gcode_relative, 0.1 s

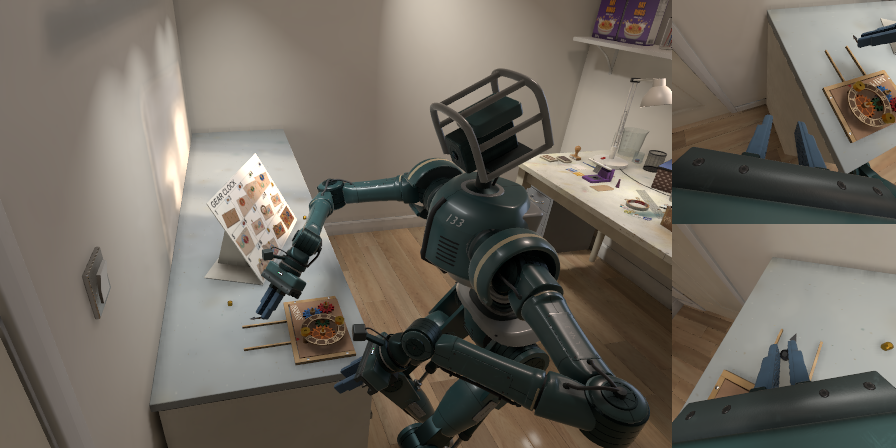R 573 -9 82, 59 37 -71, 54 -84 2, 13. L 428 270 115, 58 -34 -74, -51 -86 0, 32. Base. Camera 595 893 836, -19 -85 -49, -98 21 2

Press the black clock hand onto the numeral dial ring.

T1 G91 G1 X-22.3 Y6.5 Z0.2 A0.0 B0.0 C0.0 S0.4
